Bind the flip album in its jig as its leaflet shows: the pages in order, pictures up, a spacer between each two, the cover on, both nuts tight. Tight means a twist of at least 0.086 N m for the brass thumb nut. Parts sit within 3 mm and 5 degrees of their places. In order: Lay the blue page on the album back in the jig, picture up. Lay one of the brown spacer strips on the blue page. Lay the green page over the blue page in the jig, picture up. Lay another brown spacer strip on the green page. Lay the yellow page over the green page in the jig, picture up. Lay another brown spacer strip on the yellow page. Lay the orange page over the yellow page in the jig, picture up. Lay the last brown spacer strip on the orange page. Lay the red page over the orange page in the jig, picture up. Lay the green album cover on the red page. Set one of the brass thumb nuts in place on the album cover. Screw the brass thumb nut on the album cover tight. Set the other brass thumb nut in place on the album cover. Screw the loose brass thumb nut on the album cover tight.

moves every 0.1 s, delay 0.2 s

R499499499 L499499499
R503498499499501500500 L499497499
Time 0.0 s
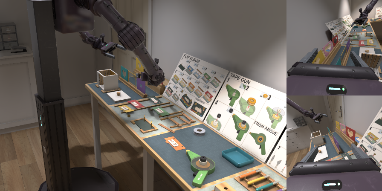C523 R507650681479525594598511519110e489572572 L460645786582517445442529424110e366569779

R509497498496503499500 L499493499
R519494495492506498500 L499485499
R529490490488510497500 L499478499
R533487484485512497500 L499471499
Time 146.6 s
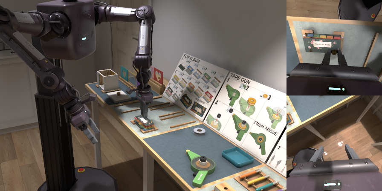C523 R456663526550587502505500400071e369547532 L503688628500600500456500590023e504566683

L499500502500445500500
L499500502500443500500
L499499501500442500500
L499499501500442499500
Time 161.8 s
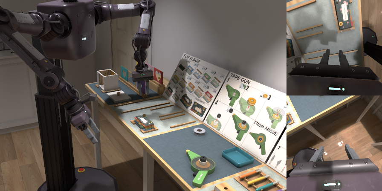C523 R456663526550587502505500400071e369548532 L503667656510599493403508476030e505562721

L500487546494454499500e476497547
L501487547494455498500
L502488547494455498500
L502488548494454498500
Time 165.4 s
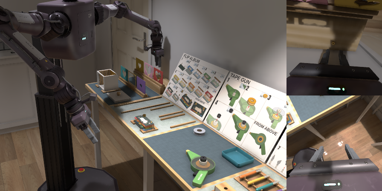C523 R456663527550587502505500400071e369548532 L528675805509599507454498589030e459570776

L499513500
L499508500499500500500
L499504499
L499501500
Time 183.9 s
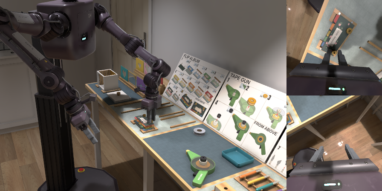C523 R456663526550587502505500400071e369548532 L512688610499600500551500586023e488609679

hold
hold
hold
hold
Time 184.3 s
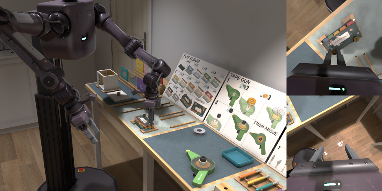C523 R456663526550587502505500400071e369548532 L512687610500600501522499597016e487610679

hold
L499499501500525500500
L499500501500549500500
L499500501500556501500
L499499501500556501500
L499499501500557500500
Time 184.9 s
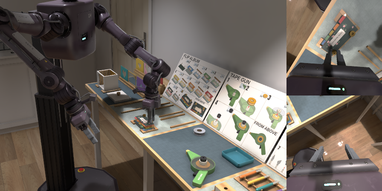C523 R456663526550587502505500400071e369548532 L512687610500600501556499583015e489609679

L499499501499557500500
L499499501499557500500e508487498
L499499501500557500500
L499499501500556500500
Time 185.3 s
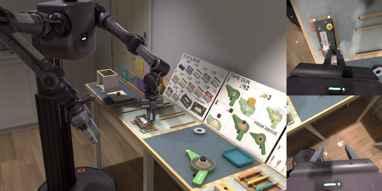C523 R456663526550587502505500400071e369548532 L512688610500600500599500511015e491605679

L499499501500556500500
L499499501500557500500
L499499501499557500500
L499499501499556500500
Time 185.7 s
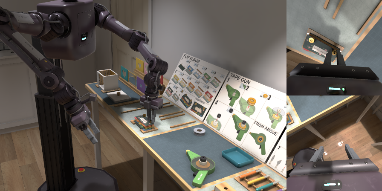C523 R456663526550587502505500400071e369548532 L512688610500600500572500431015e494600679

L499499501500556499500
L499499501500557499500
L499499501500557500500
L499499501500556500500
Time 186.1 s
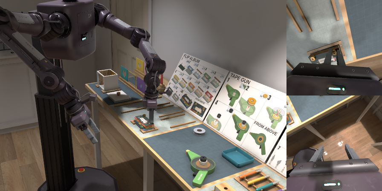C523 R456663526550587502505500400071e369548532 L512688610500600500494500400015e496595678

L499499501500557500500
L499499501500557500500
L499499501500556500500
L499499501500556501500
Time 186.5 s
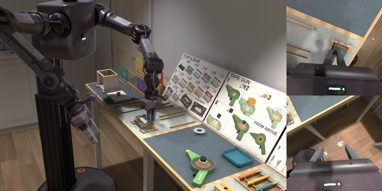C523 R456663526550587502505500400071e369548532 L512688610500600500419500441015e498589677

L499499501500557501500
L499499501499557500500
L499499501499553500508
L499499502500532500500
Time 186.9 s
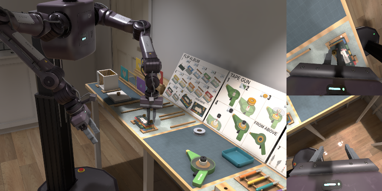C523 R456663526550587502505500400071e369548532 L512688610500600500403499523015e498583674

L500499502500511500500
hold
hold
hold
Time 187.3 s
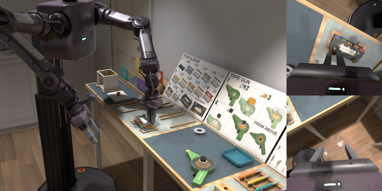C523 R456663526550587502505500400071e369548532 L512688610500600500427500568015e498579672

hold
hold
hold
hold
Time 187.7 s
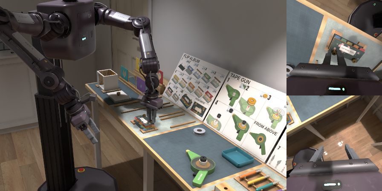C523 R456663526550587502505500400071e369548532 L512688610500600500427500568023e498579672

L499499501500496500500
L499499501500475500500
L499499501500454500500
L500500502500445500500
L499500502500443500500
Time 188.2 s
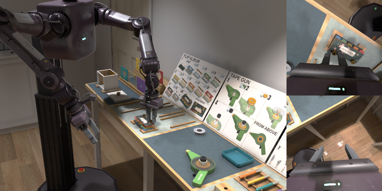C523 R456663526550587502505500400071e369548532 L512688610499600500416499555023e498580673

L499499501500442499500
L499499501500443499500
L499500502500443500500
L499499502500442500500
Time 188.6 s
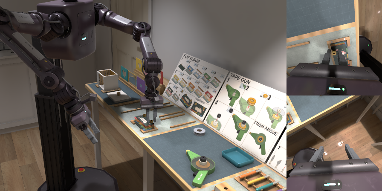C523 R456663526550587502505500400071e369548532 L512688610500600500404500472023e498587676

L500499501500442500500
L499499501500443500500
L499500501500443500500
L499499501500443500500
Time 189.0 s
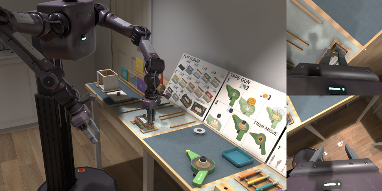C523 R456663526550587502505500400071e369548532 L512688610500600500461500408023e497593678

L499499501500443500500
L499499502500443500500
L499500502500443499500
L499500502500443500500
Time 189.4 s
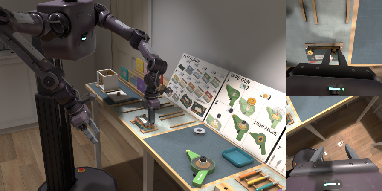C523 R456663526550587502505500400071e369548532 L512688610500600500546500411023e495599679

L499499501500443500500
L499499501500442500500e495505496
L499499501500443500500
L499499501500443500500
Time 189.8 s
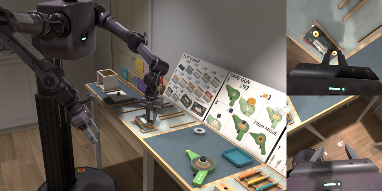C523 R456663526550587502505500400071e369548532 L512688610500600500598500478023e492604680

L499499501500443500500
L499499501500443500500
L499499501500443500500
L499499502500443500500
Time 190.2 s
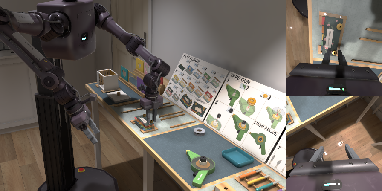C523 R456663526550587502505500400071e369548532 L512688610500600500579500562023e490607679

L499500502500442500500
L499500501500446500489
L499499501500467500500e499501498
hold
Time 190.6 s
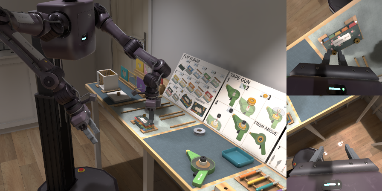C523 R456663526550587502505500400071e369548532 L512688610499600500502500600023e487611679

hold
hold
hold
hold
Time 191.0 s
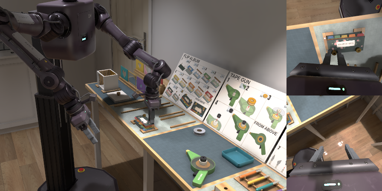C523 R456663526550587502505500400071e369548532 L512688610499600500474500596015e486612679

hold
L499499501500524499500
L499499502500548500500
L499499502500556500500
L500499502500557500500
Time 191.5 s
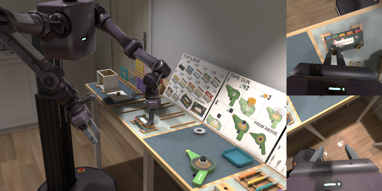C523 R456663526550587502505500400071e369548532 L512688610500600500499500600015e487611679

L500499502500557500500
L500499502500557500500
L500499502500557500500
L500499501500557500500
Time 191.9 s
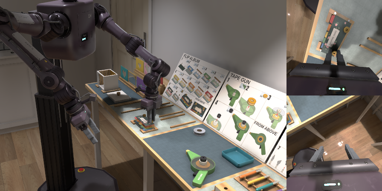C523 R456663526550587502505500400071e369548532 L512688610500600500576500565015e490608680

L499499501500557500500
L499499501500557500500
L500499501500557500500
L500499501500557500500e505486495
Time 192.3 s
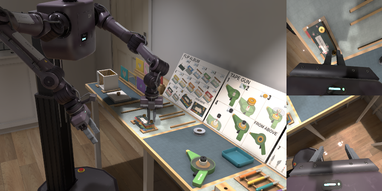C523 R456663526550587502505500400071e369548532 L512688610500600500599500483015e492604680

L500499501500557500500
L499499501500557500500
L499499501500557500500
L499499501500557500500
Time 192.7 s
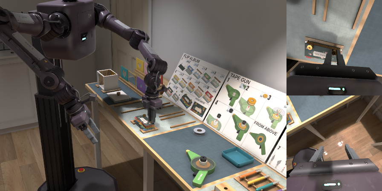C523 R456663526550587502505500400071e369548532 L512688610500600500550500414015e495598679

L499499501499556500500
L499499501500557500500
L499499501500557500500
L499499501500557500500
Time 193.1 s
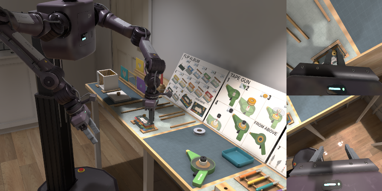C523 R456663526550587502505500400071e369548532 L512688610500600500466500406015e497593678

L499499501499557500500
L499499501499557500500
L499499501500557500500
L499499501500557500500
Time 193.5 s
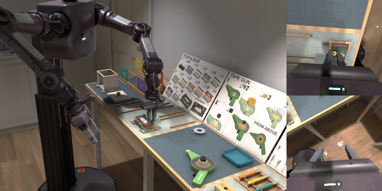C523 R456663526550587502505500400071e369548532 L512688610500600500406500466015e498588676

L499499501500557500500e498482490
L499499502500552500508
L499499502500532500500
L499499502500511500500
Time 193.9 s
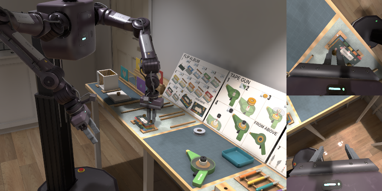C523 R456663526550587502505500400071e369548532 L512688610500600500409500541015e498581673

hold
L499499501500496500500
L499499501499475500500
L499499501500453500500
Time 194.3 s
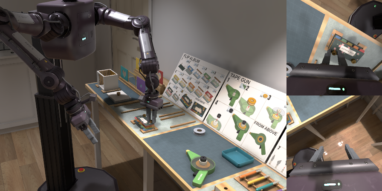C523 R456663526550587502505500400071e369548532 L512688610499600500424499565023e498578671

L500500502500444500500
L499500501500443499500
L499499502500443499500
L499499502500443500500
